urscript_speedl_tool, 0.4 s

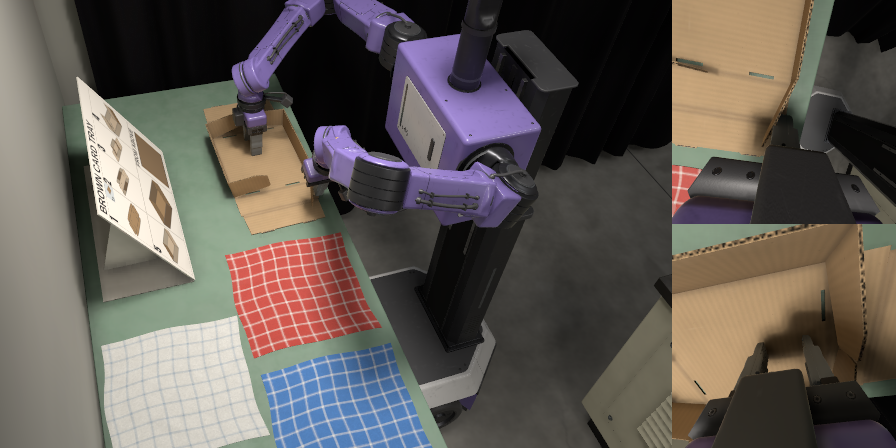R -139 1170 1284, -1 100 0, -36 0 93, 50. L 32 1148 1111, -11 95 29, 93 0 36, 0. Base. Camera 1185, 5 75 66, 100 -7 0

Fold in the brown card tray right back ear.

speedl(in_tool([0.000, 0.000, 0.000, 0.00, 0.00, 0.00]), a=5) # right
rq_move(119) # right
speedl(in_tool([0.053, -0.079, 0.017, 0.00, 0.00, 0.00]), a=5) # left
rq_move(255) # left
set_base([0.000, 0.000, 0.000])
